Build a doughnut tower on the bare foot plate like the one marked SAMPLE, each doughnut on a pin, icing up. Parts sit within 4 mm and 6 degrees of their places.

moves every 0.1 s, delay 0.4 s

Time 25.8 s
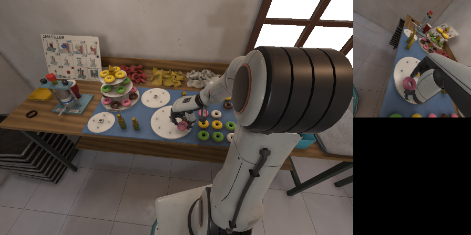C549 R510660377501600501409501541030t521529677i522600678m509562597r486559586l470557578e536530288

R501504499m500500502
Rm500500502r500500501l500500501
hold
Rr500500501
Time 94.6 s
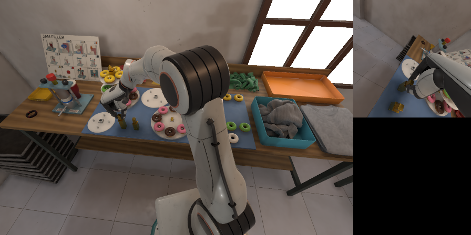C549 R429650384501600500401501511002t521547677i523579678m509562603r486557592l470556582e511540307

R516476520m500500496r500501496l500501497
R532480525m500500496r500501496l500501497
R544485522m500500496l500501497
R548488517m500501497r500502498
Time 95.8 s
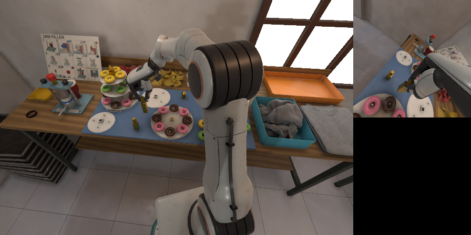C549 R462633399500600501401499512002t521548677i523579679m509564589r486560580l469559573e524536306

R535506488
R527507486
R515509489
R507510493
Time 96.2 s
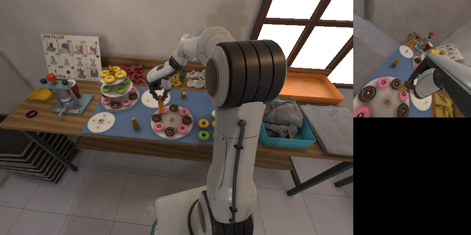C549 R484633399499600501401499511002t521548677i523579679m509564589r485560580l469559573e530535304

R502509496
R500505498
R500502499
hold
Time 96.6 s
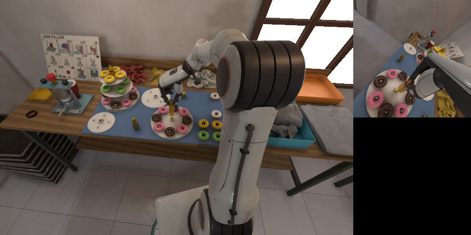C549 R496637394500600500401500511002t521548677i523579679m509564589r485560580l469559573e533533301

hold
hold
R500501499500502502500
R500502500499504503500
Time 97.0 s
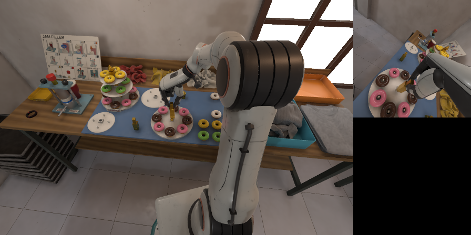C549 R497639394500600500401500511002t521548677i523579679m509564589r485560580l469559573e534534302

R501503500499504503500
R501503500
R501503499
R500503499
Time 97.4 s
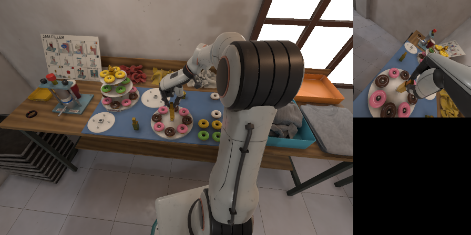C549 R496640394499600499401499513002t521548677i523579679m509564589r485560580l469559573e534534302

R500503499
R500502499
R500501499
hold
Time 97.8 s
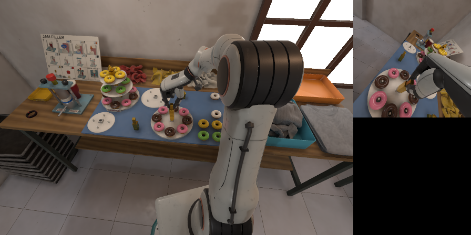C549 R496642394497600499401497515002t521548677i523579679m509564589r485560580l469559573e534534303

hold
hold
R501503499
R501506499
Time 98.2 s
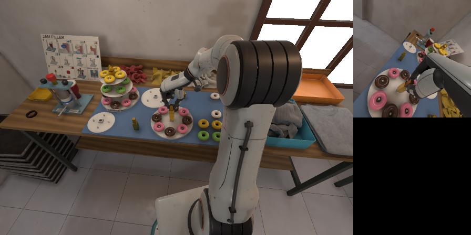C549 R496643394497600499401497515002t521548677i523579679m509564589r485560580l469559573e534534303

R501506499
R501504499
R500502499
hold
hold
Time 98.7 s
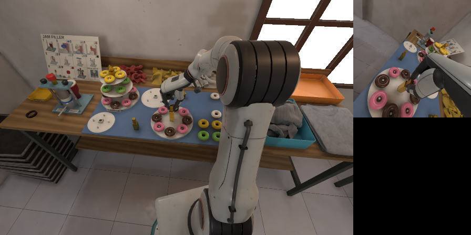C549 R496645394497600499401497515002t521548677i523579679m509564589r485560580l469559573e534535304

hold
Rt501507498i501493497
Rt501500500i500499500
Rt500499500i500501500
Rt500499500i500501500
R501500499t500498500i500502500
Rt500498500i499503500
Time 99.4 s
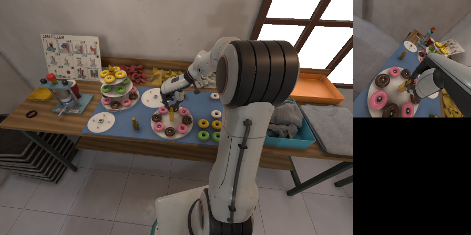C549 R496646394497600499401497515003t521547677i523579679m509564589r485560580l469559573e534535304

Rt500493500i498511499m500499506r500499502l501498503
Rt501488500i499515499r500497509l501496505
Rt500485500i499517500m500499511r500498508l500499506
Rt500490500i499512500r500499504l500499504
Rt500497500i500506500m499501505r500500503l501500502
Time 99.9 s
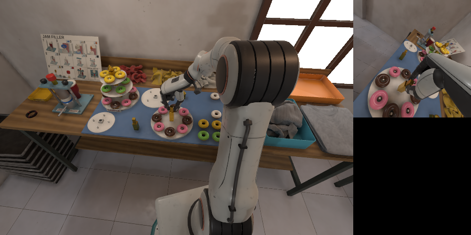C549 R496646394497600499401497515008t521544677i522582679m509564589r486560580l469559573e534535304

Rm499500503r500500503l501500502
Rm500500503r500500503l501500502
Rr500500503l500500502
R500495499m500500502r500500503l500500502
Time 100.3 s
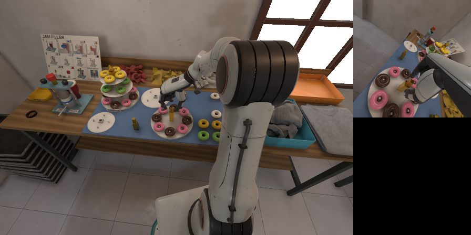C549 R496646394497600499401497515031t521529677i521601678m509562601r486557588l469556579e534535304

R500488499l501500503
R499478501l501500502
R497468506
R491472517
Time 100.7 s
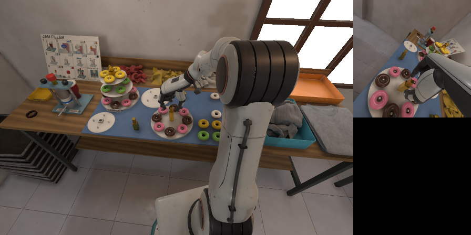C549 R496646394497600499401497515031t521530677i522603678m509562604r486557592l469556582e534535304

R483489532500499499500
R478507541
R476515544500499500500
R477518542501499500500
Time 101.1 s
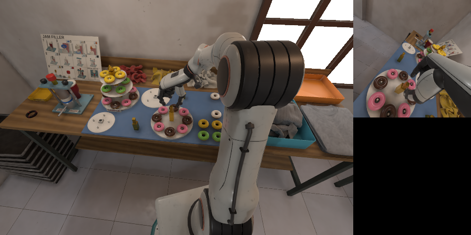C549 R495635397497600499401497515031t521530677i522603678m509562605r486557594l470556584e533534303

R477521541502499499500
R478523539
R478525539502499500500
R480527538503498500500
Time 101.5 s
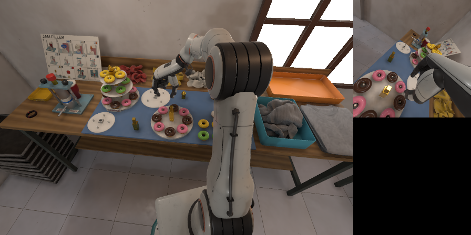C549 R487637412498600498401498514031t521530677i522603678m509562605r486557594l470556584e531541316

R480528536
R483527531
R488523523502500500500
R493516513
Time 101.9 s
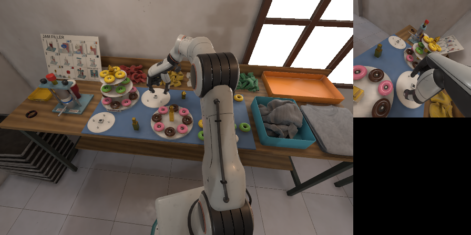C549 R477646429500600498401500512031t521530677i522603678m509562605r486557594l470556584e525556334

R497509506
R500504501
hold
hold
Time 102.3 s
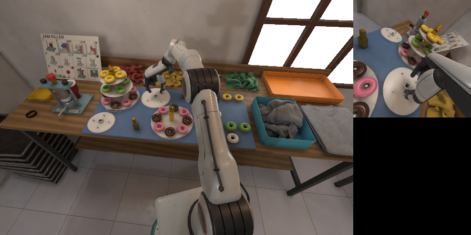C549 R470658442501600498401501511031t521530677i522603678m509562605r486557594l470556584e521574345

R501506500t500504500i499497500
R500512501t500506500i499494500
R500514501t500506500i500494500
R500511500t500505500i500494500
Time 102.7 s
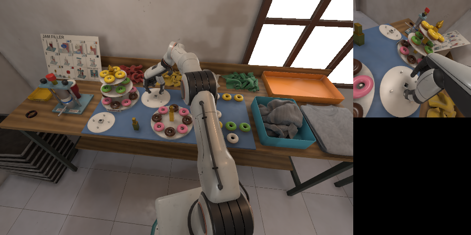C549 R469660444500600500401500511031t521530677i522603678m509562605r486557594l470556584e520576347

R501509499t501509498i501491498m500500499r500500498l500500499
R501508499t500502500i500497500m500500501r500499500l500500501
R501506499m500500501
R500503499
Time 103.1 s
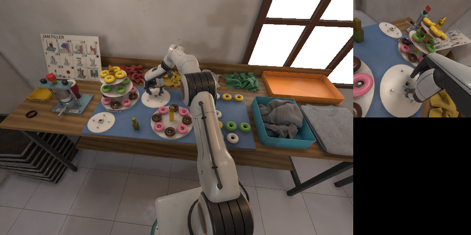C549 R468665445500600500401500511022t521536677i521598678m509562605r486557594l470556584e520578348

R501503499i499502500r500501500
Rt499497500i499503500
hold
Rt499496500
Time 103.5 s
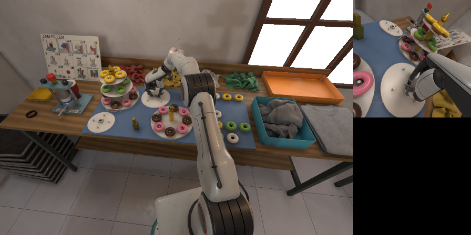C549 R468668445500600500401500511015t522541676i522592678m509562605r486557594l469556585e520579348

Rt500501501i500500501
R501502498t500503501i500498501
R501501498t500504500i500497500
Rt500506500i500494500
R501501499t500506500i500494500
Rt500500499i500494500
